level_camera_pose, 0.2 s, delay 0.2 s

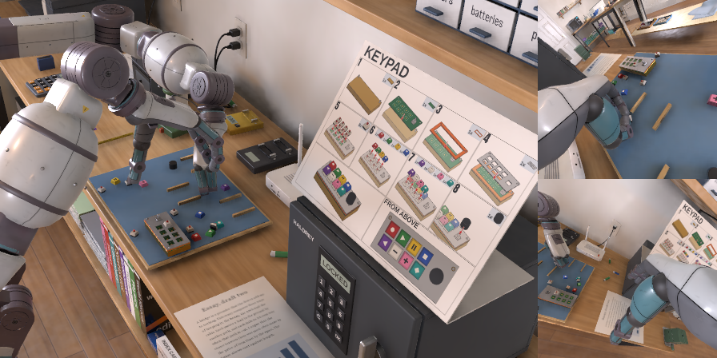R -163 678 1009, 0 100 0, 92 0 40, 119, tips 21 -14 152, 30 130 154, 6 130 155. L -142 982 1358, 0 100 0, -7 0 100, 0, tips 24 -49 133, 28 -68 135, 9 -54 86. Camera 1018, 1 57 82, 100 -1 0
R459669502500600500592500540119t500500500i500500500m500500500 L464746590500600500493500600000t500500500i500500500m500500500

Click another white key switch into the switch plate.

L463741586500600499501501600000t500497499i500501499m500499496
